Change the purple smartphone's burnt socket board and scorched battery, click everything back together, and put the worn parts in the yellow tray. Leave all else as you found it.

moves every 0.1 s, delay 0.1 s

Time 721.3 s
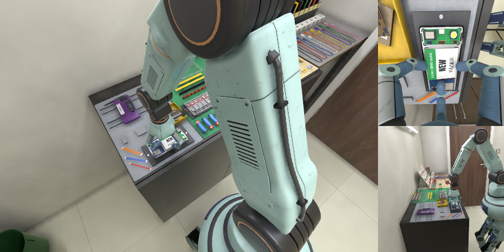C555 R478652339500600500506500400049t500463637i532522637m480511629e510518302

hold
R499501500
hold
R499502500
R499503500
R500503500500500501500
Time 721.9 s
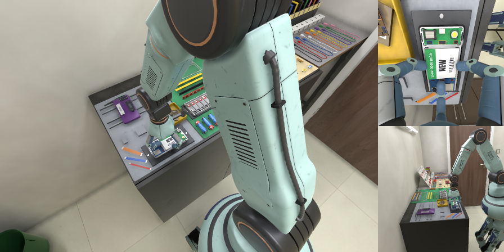C555 R477653339501600500506500400050t500463637i533522637m480511629e509518303

hold
hold
R501502500500499500500
R501502499
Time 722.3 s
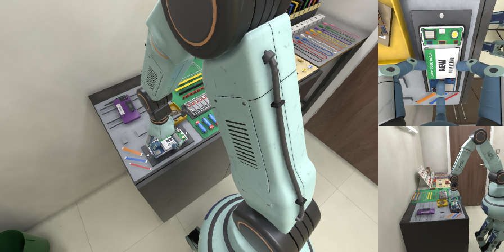C555 R478653339500600500506500400050t500463637i532522637m480511629e509518303

hold
R500501500
R499501500
hold
R499502500
R499503500
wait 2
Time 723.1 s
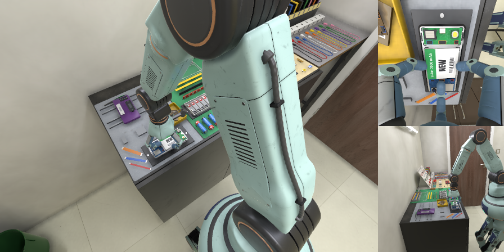C555 R477653339501600500507500400050t500463637i532522637m480511629e509518303

R500500500
R500497500i491486496
R500493499500499501500
R502491499
R502494500
